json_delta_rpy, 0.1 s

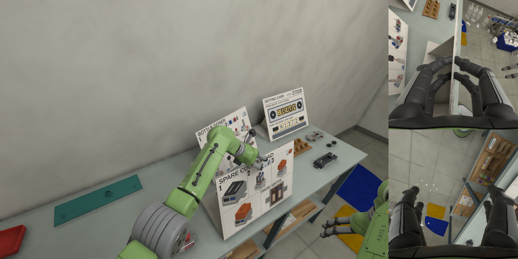R 403 -468 1055, 0 0 -100, 57 82 0, 126, tips 18 -74 147, 18 74 147, -18 74 147, -18 -74 147. L 650 -217 1149, 29 -68 -68, -77 -58 25, 0, tips 19 6 145, 18 -5 146, -18 -6 146, -18 6 145. Base. Head 4 36. Camera 122 3 1684, 81 6 -59, 7 -100 0

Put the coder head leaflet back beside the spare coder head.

{"left": {"position": {"x": -0.1, "y": 5.3, "z": 11.3}, "rotation": {"roll": 0.0, "pitch": -0.5, "yaw": -1.3}}}
